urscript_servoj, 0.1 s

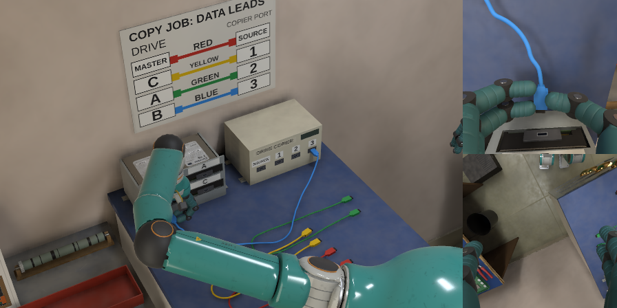R joints 162 73 -77 101 139 -115 -14, 334 -163 324, 0 0 -100, 0 100 0, 126, tips 0 -75 146, 12 74 147, -12 74 147. L joints 93 111 -68 94 104 -85 -63, 450 537 36, 5 4 -100, -33 95 2, 8, tips 0 14 129, 12 -12 130, -12 -11 130. Torso joints 381. Base. Camera -852 406 1290, 78 -1 -63, -4 -100 -4
servoj([2.8197, 1.2689, -1.3447, 1.7588, 2.4346, -2.0082, -0.2459]) # right
rq_move(0) # right
set_thumb([0.000, -0.075, 0.146]) # right
set_index([0.012, 0.074, 0.147]) # right
set_middle([-0.012, 0.074, 0.147]) # right
servoj([1.6268, 1.9343, -1.1801, 1.6444, 1.8168, -1.4866, -1.0938]) # left
rq_move(238) # left
set_thumb([0.000, 0.014, 0.129]) # left
set_index([0.012, -0.012, 0.130]) # left
set_middle([-0.012, -0.011, 0.130]) # left
set_torso([0.381])
set_base([0.000, 0.000, 0.0000])

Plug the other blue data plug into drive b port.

servoj([1.6288, 1.8819, -1.1709, 1.5626, 1.7989, -1.5059, -1.1236]) # left
rq_move(255) # left
set_thumb([0.000, 0.001, 0.121]) # left
set_index([0.012, 0.000, 0.123]) # left
set_middle([-0.012, -0.001, 0.124]) # left
set_base([0.000, 0.000, -0.0003])
